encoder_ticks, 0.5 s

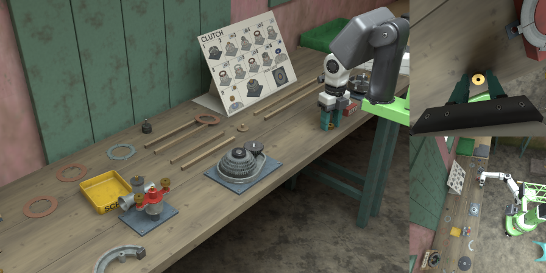R joints 73 78 -96 68 -100 80 14, 796 -326 834, 0 0 -100, -30 -95 0, 40. Torso joints 404. Base. Camera 158 917 1625, 60 -60 -53, -71 -70 -2
2876,2932,954,2823,916,2958,2209,40,404,0,0,2048

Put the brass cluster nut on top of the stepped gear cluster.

2876,2932,954,2823,916,2958,2209,0,404,0,0,2048
